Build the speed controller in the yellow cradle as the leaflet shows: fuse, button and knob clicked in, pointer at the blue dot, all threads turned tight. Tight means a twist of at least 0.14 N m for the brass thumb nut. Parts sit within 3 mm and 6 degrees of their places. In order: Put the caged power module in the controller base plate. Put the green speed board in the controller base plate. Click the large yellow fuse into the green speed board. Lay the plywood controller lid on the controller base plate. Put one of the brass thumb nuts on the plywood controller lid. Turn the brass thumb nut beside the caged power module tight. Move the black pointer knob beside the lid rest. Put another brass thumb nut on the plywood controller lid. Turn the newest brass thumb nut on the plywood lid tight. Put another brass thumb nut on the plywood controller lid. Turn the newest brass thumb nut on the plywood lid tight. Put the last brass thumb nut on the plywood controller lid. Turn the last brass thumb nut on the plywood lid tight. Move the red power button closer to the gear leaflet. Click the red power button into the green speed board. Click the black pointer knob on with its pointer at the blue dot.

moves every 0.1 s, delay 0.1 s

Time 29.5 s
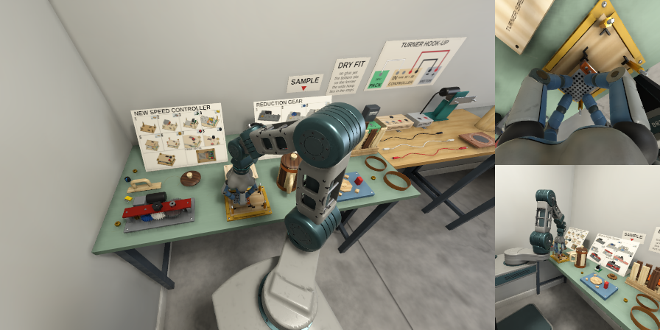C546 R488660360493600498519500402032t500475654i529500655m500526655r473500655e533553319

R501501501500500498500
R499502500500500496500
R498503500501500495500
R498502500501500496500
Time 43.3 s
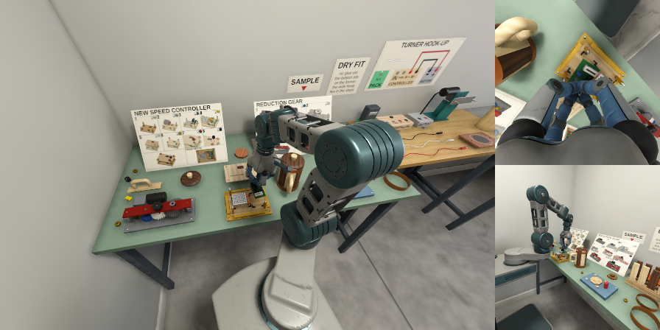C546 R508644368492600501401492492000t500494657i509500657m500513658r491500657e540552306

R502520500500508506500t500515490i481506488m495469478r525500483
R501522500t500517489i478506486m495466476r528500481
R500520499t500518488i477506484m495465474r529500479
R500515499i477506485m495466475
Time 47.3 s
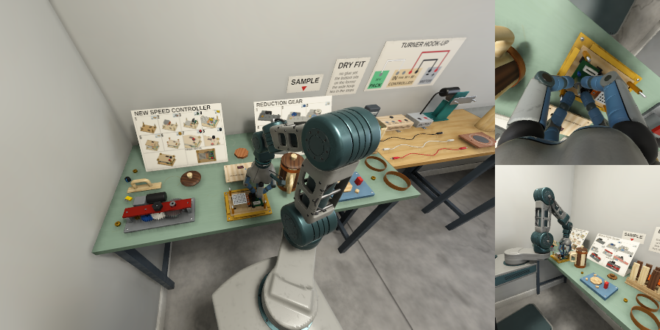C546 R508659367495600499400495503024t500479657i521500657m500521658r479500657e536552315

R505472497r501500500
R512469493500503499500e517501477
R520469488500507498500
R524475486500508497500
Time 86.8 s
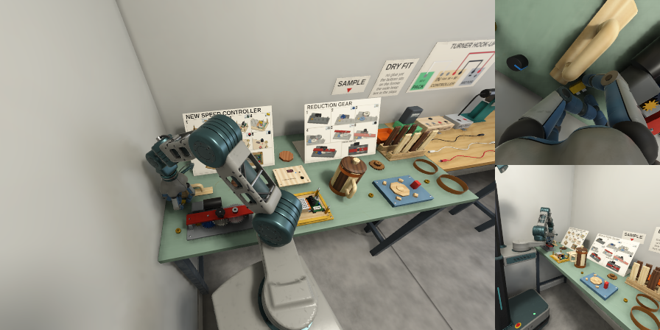C546 R424672363500600500515500401000t500529621i525500659m500532658r474500659e478569335

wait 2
Rr500500501
R500497500i501500501
R500491500i502500502
R500481500i503500500r500500499
R500472500i502500498r499500498
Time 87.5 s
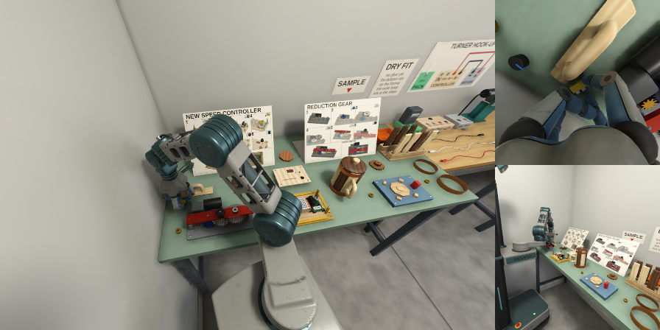C546 R424670363500600500515500401000t500529621i525500660m500532658r474500660e479568334

R502468500500507500500i504500498r498500498
R507470500500519500500i502500498
R511477500500532500500
R511484500500541499500
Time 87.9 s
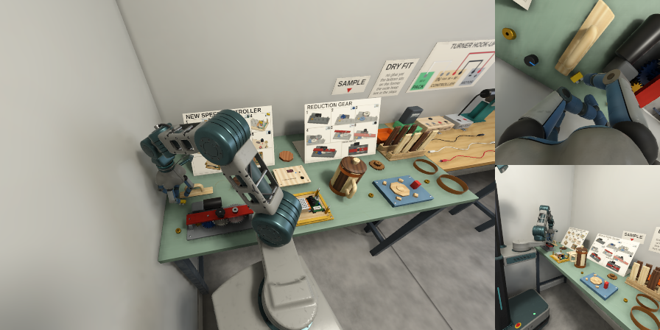C546 R425658363500600500502500400000t500529621i528500658m500532658r473500658e484563332

R509489499499545499500
R508492500500547500500
R508493500500547500500
R508493500500547500500
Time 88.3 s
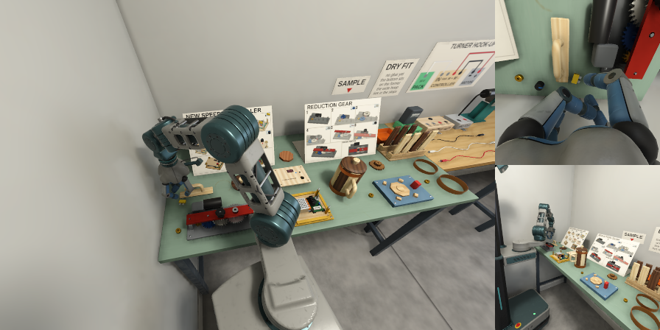C546 R429653363500600500442500418000t500529621i528500658m500532658r472500658e488560330

R508495499499545499500e507498499
R508495500499541500500
R508496500500536500500
R506496500500529500500
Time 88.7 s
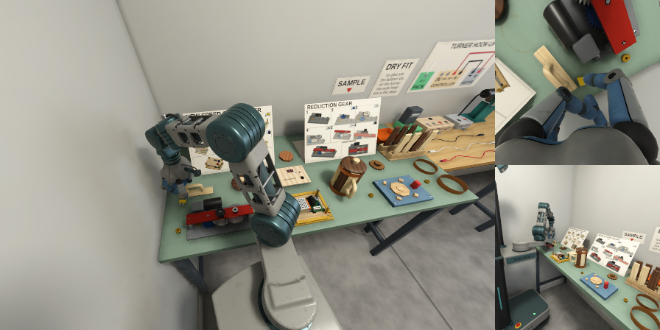C546 R433650363500600500405500470000t500529621i528500658m500532658r472500658e491558329

R505497499499521500500
R507498500499514500500
R506499500500507500500
R503499500
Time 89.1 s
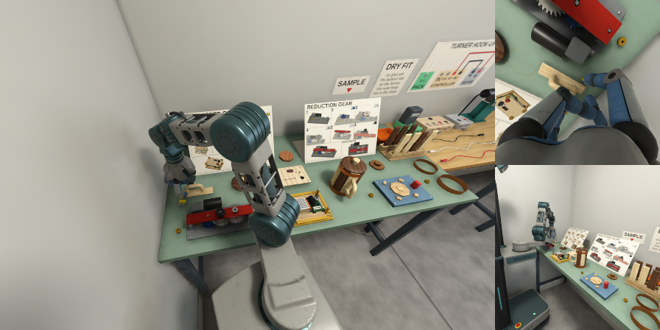C546 R435649363500600500400500504000t500529621i528500658m500532658r472500658e493557328

hold
R500500500500500499500
hold
R500500500500500500500
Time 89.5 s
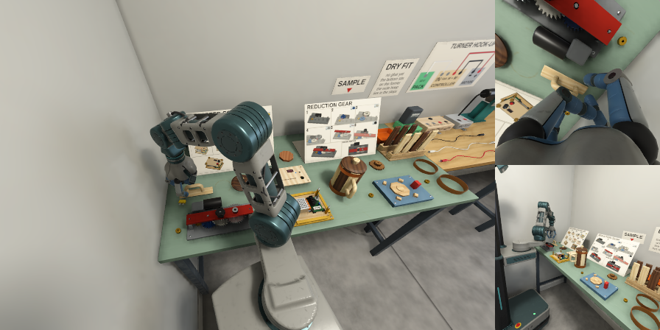C546 R436649363500600500400500506000t500529621i528500658m500532658r472500658e493557327

Rt500496506i505500502m500503501r495500501
Rt500476525i520500505m500518505r472500505
Rt500434542i565500499m500540505r442500501
Rt500403534i576500489m500551500r420500486
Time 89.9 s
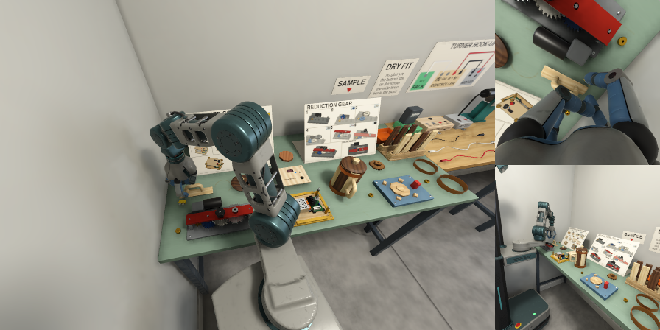C546 R436649363500600500400500506000t500522630i534500660m500536659r465500660e493557327

Rt500411513i566500482m500545495r437500482
Rt500445497i536500483m500528494r463500483
Rt500471492r485500490
Ri510500492r489500492
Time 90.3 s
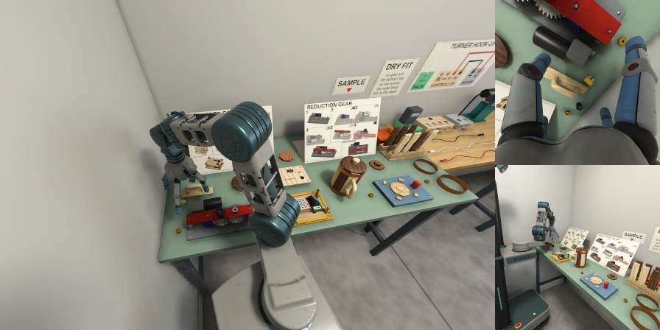C546 R436649363500600500400500506150t500420662i611500649m500589659r389500648e493557327

hold
Rt500510500i508500493m500488500r493500494
R499500500t500512500m500488500
Rt500511500m500489500
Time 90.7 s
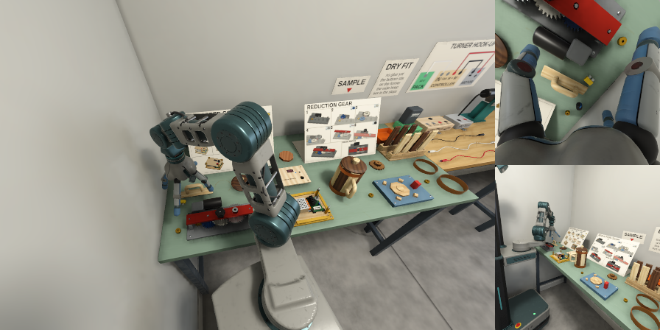C546 R436649363500600500400500506160t500409658i621500641m500591658r378500640e493557327

R499501500t500510499m500490499
R499501500t500511500m500489500
R499501500t500511500m500489500
R499501500t500512500m500489500
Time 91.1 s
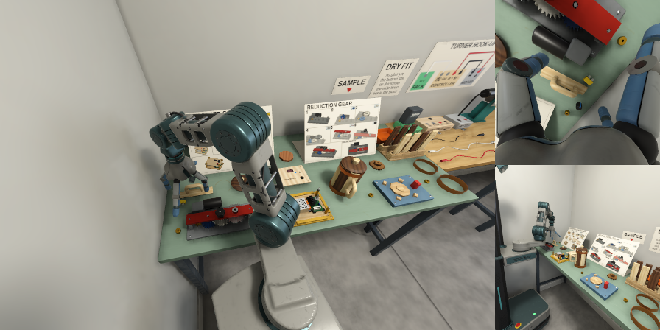C546 R436649363500600500400500506131t500426658i624500638m500576658r376500638e493557328

R499501500t500511500m500489500
R498501500t500511500m500489500
R498502500t500512500m500489500
R498502500t500512500m500489500
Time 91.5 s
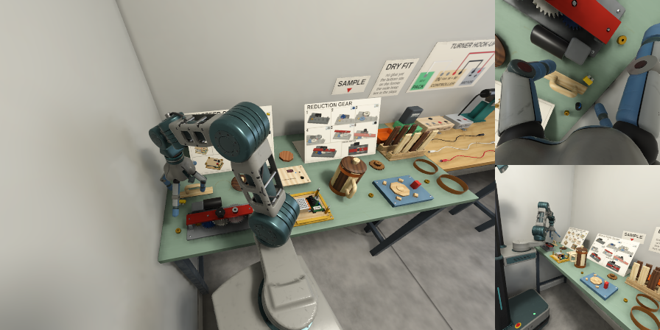C546 R435649363500600500400500506104t500440658i624500638m500563658r376500638e492557328

R498502500t500512500m500489500
Rt500512500m500488500
R499502500t500512500m500488500
R498502500t500513500m500487500
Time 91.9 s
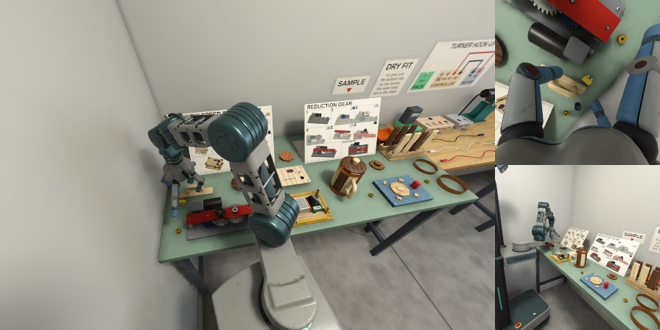C546 R434650363500600500400500506076t500455658i624500638m500550658r376500638e491558328

R498502500t500513500m500487500
R498502501t500506500m500487500
R498502501t500503499m500496499
R498502500t500509497i499500501m500488496r501500501
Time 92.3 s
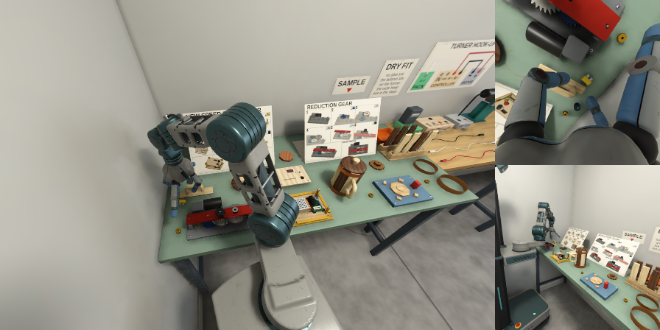C546 R434651363500600500400500506046t500470658i624500638m500535658r376500638e490558328

R498503500t500503500i500500499m500495500r500500499
R498503500t500508497i498500501m500485495r502500501
R498502501t500497501i501500499m500500501r499500499
R498502500t500497501
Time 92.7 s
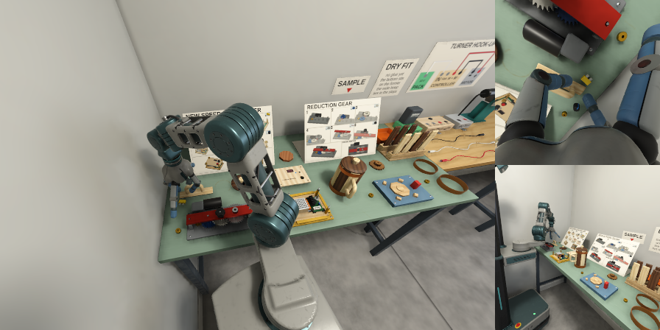C546 R433652363500600500400500506032t500475656i623500639m500525656r377500639e489558329

R498503500m500506503
R498503500
R498503501
R497503500
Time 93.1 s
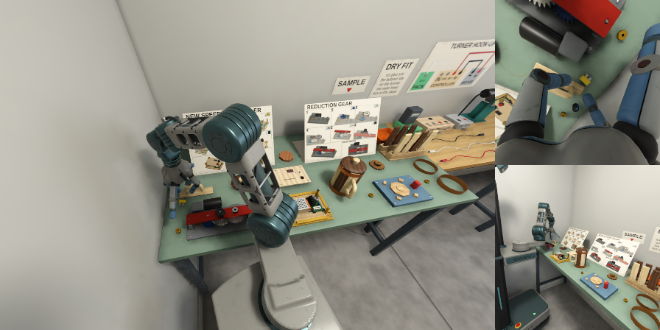C546 R432653363500600500400500506036t500472657i625500637m500527657r375500638e488559329

R497503500
R497503500
R498503501
R498503501
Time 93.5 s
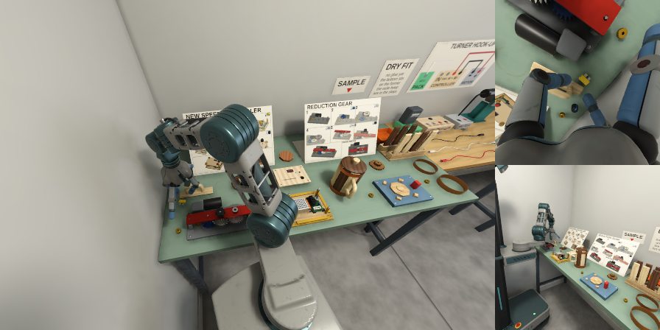C546 R431655363500600500400500506037t500472657i625500637m500528658r375500638e487559330

R498503500
R497503500
R497503500
R497504500
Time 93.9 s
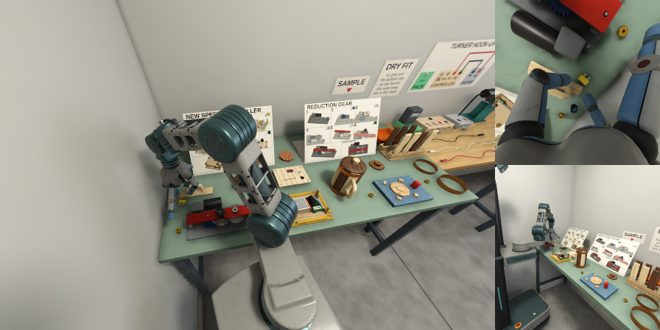C546 R429656363500600500400500506037t500472657i625500637m500528658r375500638e486560330

R498504500
R498503500
R497503500
R497504500
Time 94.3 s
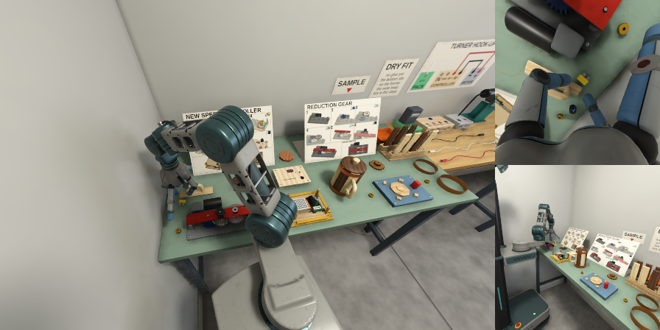C546 R428658363500600500400500506037t500472657i625500637m500528658r375500638e484561331

R497504500
R498504501
R497504501
R497504500
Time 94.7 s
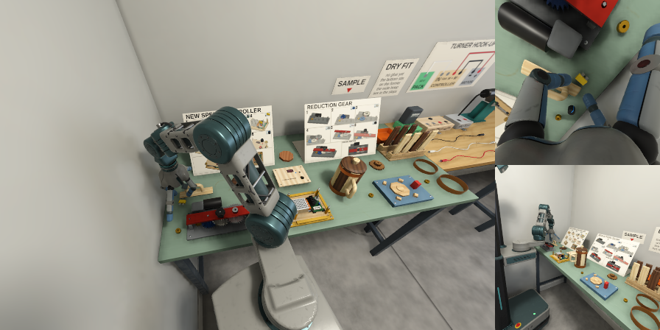C546 R427659363500600500400500506037t500472657i625500637m500528658r375500638e483562331

R497504500
R498503500
hold
hold
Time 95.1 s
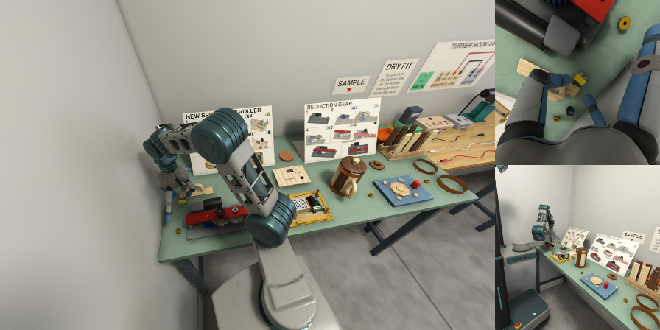C546 R426661364500600500400500506037t500472657i625500637m500528658r375500638e481562331

hold
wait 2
R498504500
R496508499
R496514499
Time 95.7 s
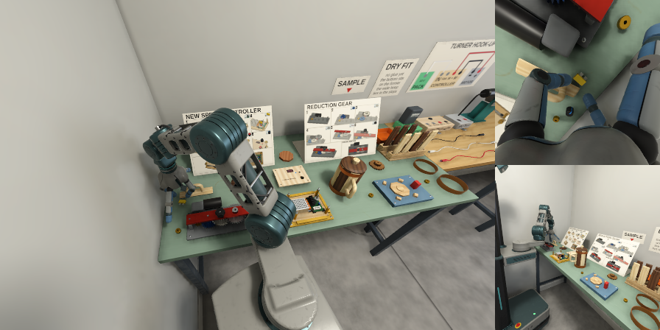C546 R425662364500600500400500506037t500472657i625500637m500528658r375500638e481563332

R497517499
R498517500
R499516500
R500512500
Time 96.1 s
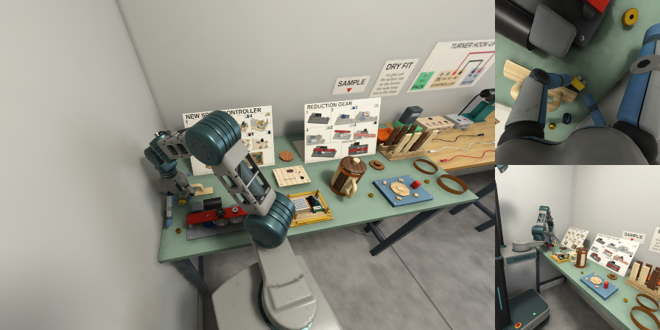C546 R424669363500600500400500506037t500472657i625500637m500528658r375500638e477565333

R500509500
R500504500
hold
hold
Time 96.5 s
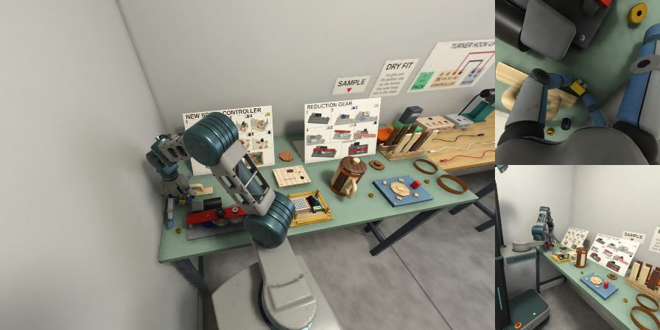C546 R424672363500600500400500506037t500472657i625500637m500528658r375500638e476566334

Rt500504500m500494500
hold
Rt500505500m500494500
Rt500505500m500494500
Rt500505500m500494500
